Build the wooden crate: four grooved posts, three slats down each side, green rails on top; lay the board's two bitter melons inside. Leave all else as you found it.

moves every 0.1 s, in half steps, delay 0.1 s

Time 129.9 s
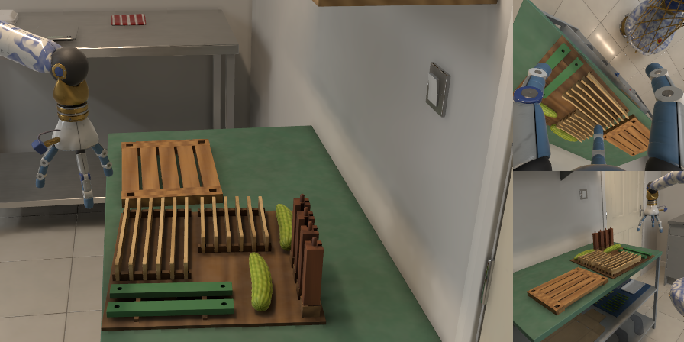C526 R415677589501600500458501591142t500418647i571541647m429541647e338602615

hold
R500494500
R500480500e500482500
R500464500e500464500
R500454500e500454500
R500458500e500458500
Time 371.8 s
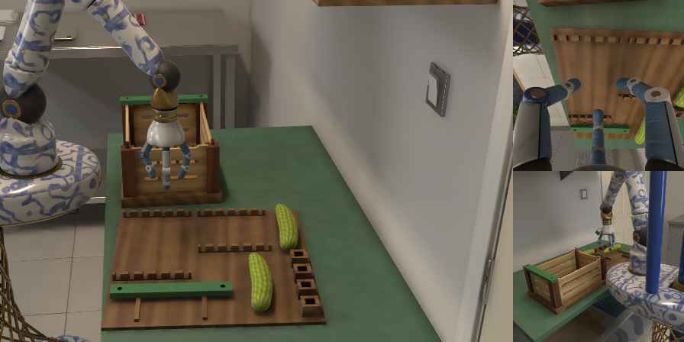C526 R453703645500600499591499459060t500462647i533519647m467519646e396586660

R515524394498502499500
R515524394
R515524394500502500500
R513524393
R514524391
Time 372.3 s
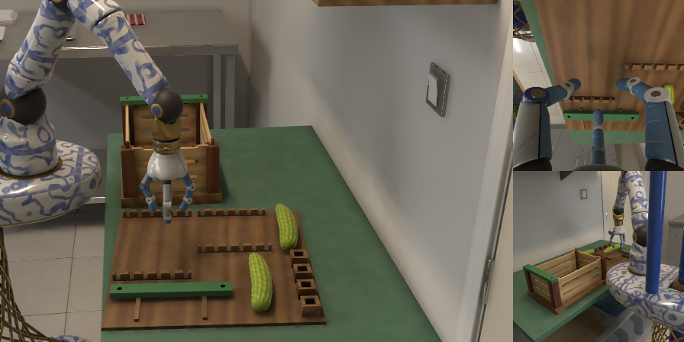C526 R457709616500600500591500458060t500462647i533519647m467519646e406594646

R514524395499502497500
R514522404
R511520418
R509520433
R508522450500502500500
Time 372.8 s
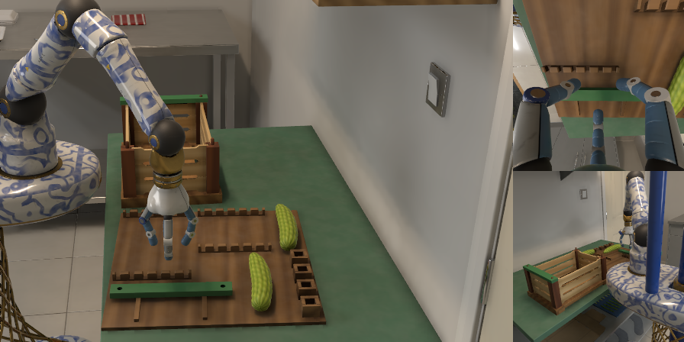C526 R459715592500600500590500457060t500462647i533519647m467519646e411603634

R506528468
R503532484
R500522494
hold
hold
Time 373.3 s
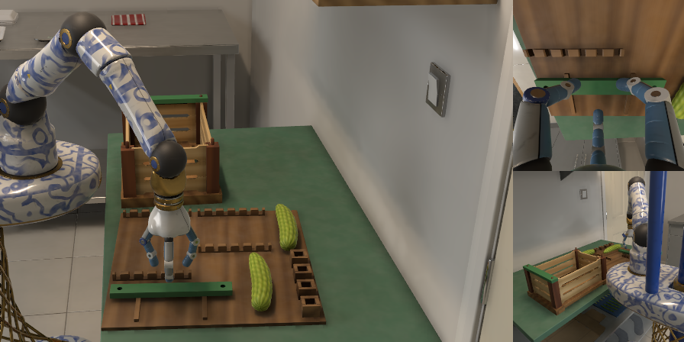C526 R460721584500600500590500456060t500462647i533519647m467519646e414610628

hold
hold
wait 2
R502518501
R503536499
R503544499499498497500
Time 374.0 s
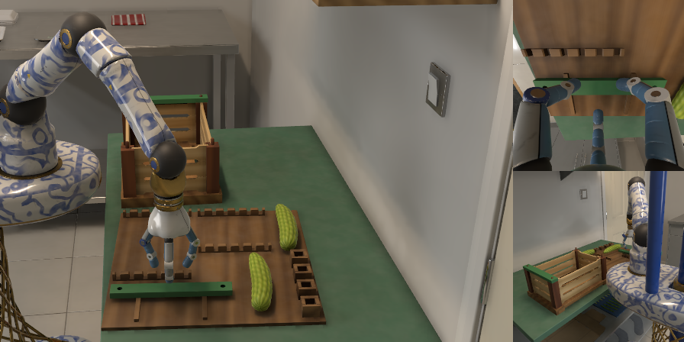C526 R461724584500600500590500456060t500462647i533519647m467519646e415612627

R501542498
R501534498
R501524496
R499512496
hold
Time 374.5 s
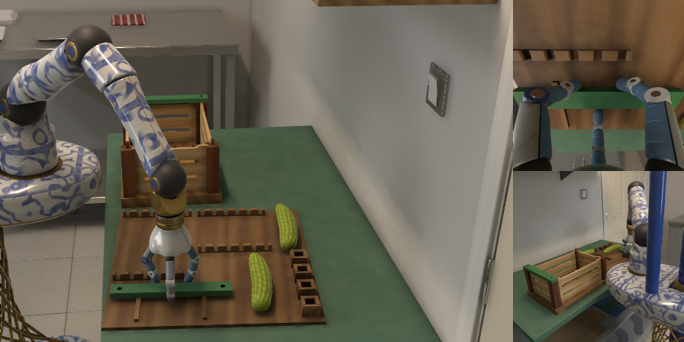C526 R461733583501600500590499457060t500462647i533519647m467519646e417616625

hold
hold
Rt500506500i494497499m507497502
hold
Rm508496502
Ri498499500m509494500
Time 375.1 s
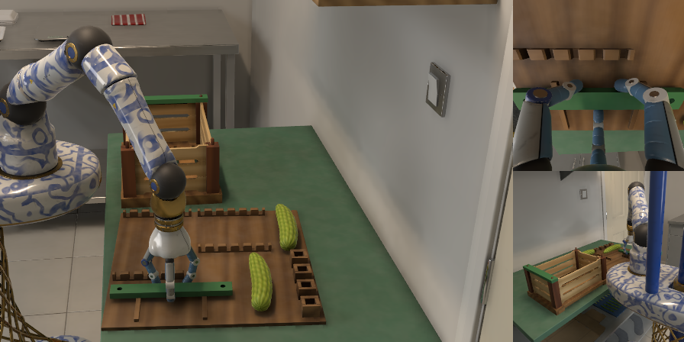C526 R461733583501600499590499457050t500467647i529517646m472517648e417616625

Rm510494499
Rt500501500i498499501m511493498
Rt500502500
Rt500504499i495500500m510494497
Rt500505499i494502499
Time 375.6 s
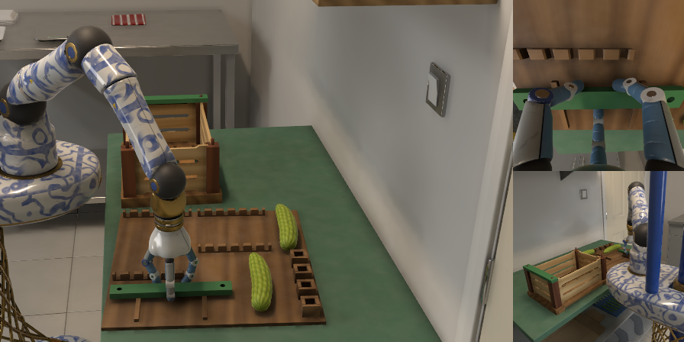C526 R461733583501600499590499457047t500467647i529515648m475514650e417616625

Rt500506498i492503498
Rt500506498i492504497
hold
R500498500
R500480500
R501460503
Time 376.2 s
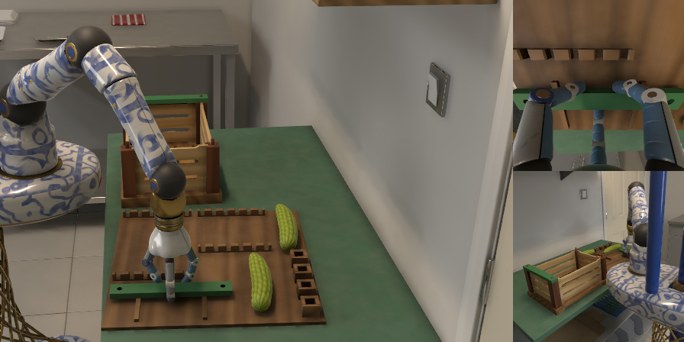C526 R461733583501600499590499457046t500470646i527517646m474515650e417615625

R499452510
R497454522
R497464537
R496470551
R492470571499498502500
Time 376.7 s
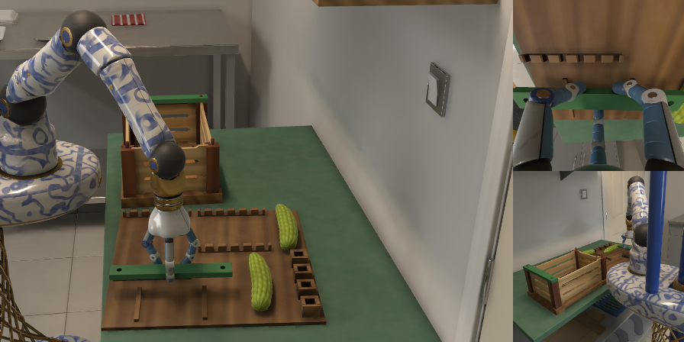C526 R460722589501600499590498457046t500470646i526518646m473515650e413607632

R491466589
R489464599502498501500
R488464603502498501500
R488462603502496501500
R489462606
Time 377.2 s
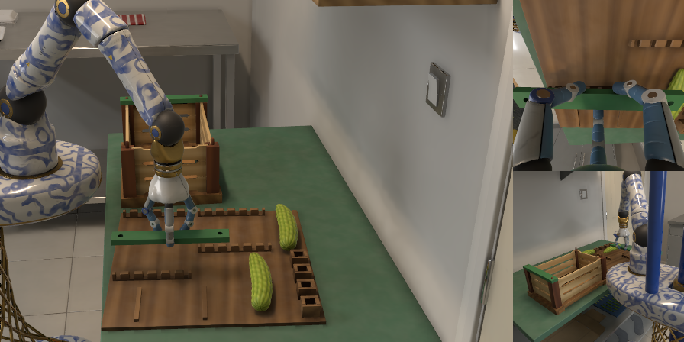C526 R458713613501600499591498459046t500470646i526518646m473515650e406594648

R489462606501498503500
R489462606501498503500
R489462606
R491464602502498501500
R490464604
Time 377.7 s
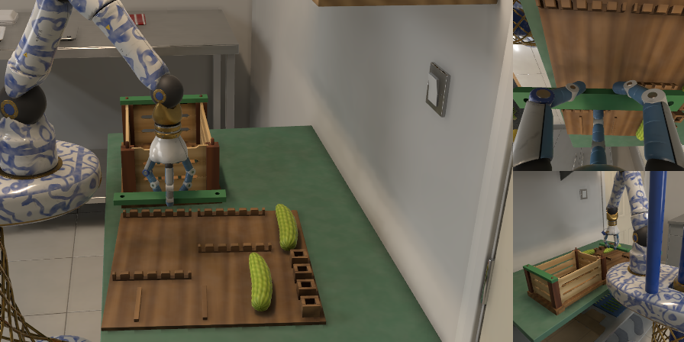C526 R455704639501600499592499461046t500470646i526518646m473515650e398587660

R490464604501498503500
R489462606
R488462603502496501500
R488462603
R491464602
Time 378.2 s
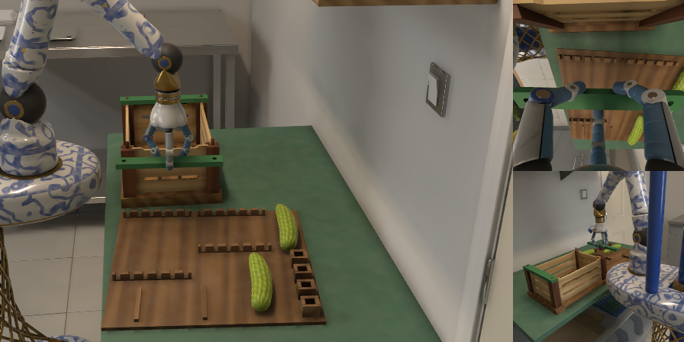C526 R452694667501600499593499463046t500470646i526518646m473515650e388583669

R494468592499498502500
R494474578
R493480563502498501500
R495490549
R498508533
